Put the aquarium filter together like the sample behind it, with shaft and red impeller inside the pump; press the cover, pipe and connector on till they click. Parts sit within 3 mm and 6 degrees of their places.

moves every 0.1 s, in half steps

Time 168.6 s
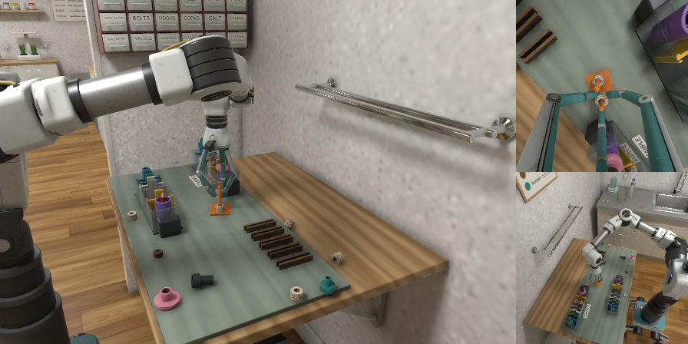C522 R470622510500600499421500562019t500485699i512508699m484509699e476520426

R497546500
R497528500
R497516500
R499506501
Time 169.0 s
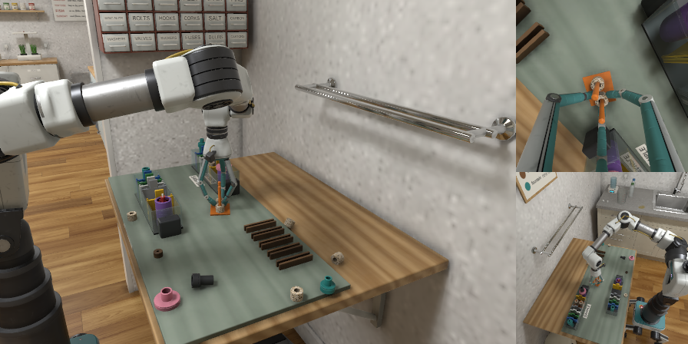C522 R470628510500600500422500562019t500485699i512508699m484509699e476524427

Rt499511496m520490492
hold
R497498500
hold
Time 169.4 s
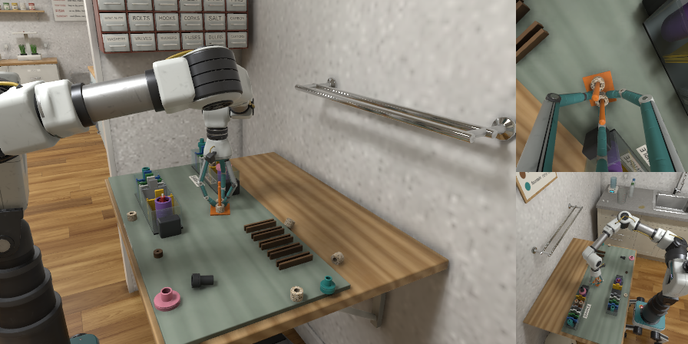C522 R470628510500600500422500562019t500485698i512508699m485509699e476524427

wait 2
R497496500t499508498i487494496m515492495
R497494500t500503499i496498498m505497498
Rt500499500i501500500m499500500
Rt500499500i501501500m499501500
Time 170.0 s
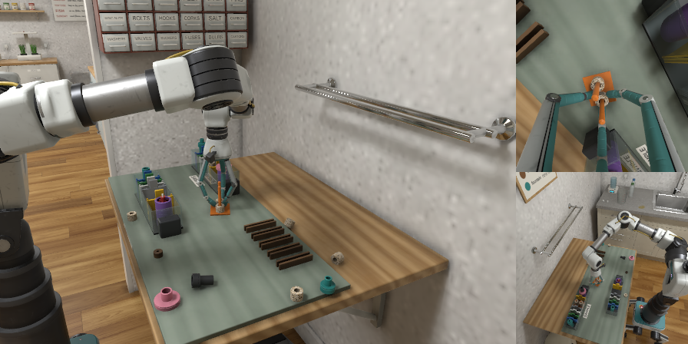C522 R470628510500600500422500562021t500484699i513508700m484510699e476524427

Rt500498500i501501500m499501500
Rt500498500i502501500m498501500
Rt500494500i506503500m495502500
Ri506503500m496502500
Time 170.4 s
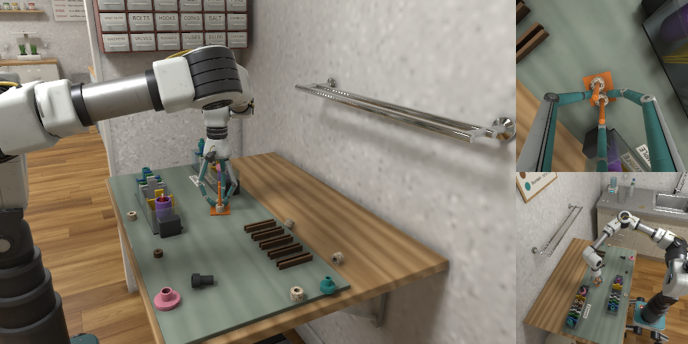C522 R470628510500600500422500562028t500480699i516510700m481511700e476524427

Rm498501500
Rt500498501i502501500
R499494501
R497488500
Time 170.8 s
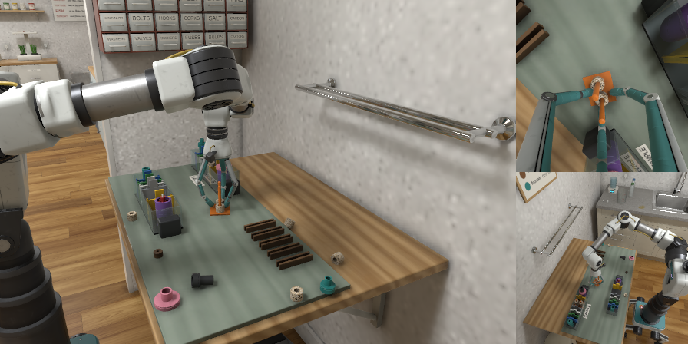C522 R470628510500600500421500562036t500476700i521512700m478512700e476524427

R497472500
R496450502
R499420501
R499394499t500499500i501501500m499501500
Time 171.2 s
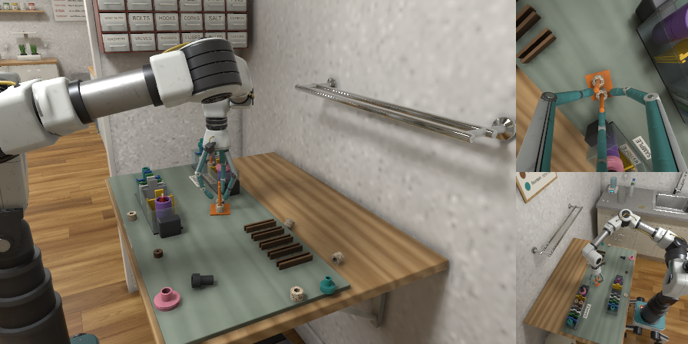C522 R470619510500600500421500562036t500476700i521512700m478512700e476520426

R505380486t500498500i502501500
R513382468e492444449
R527406441e495454428
R541440413
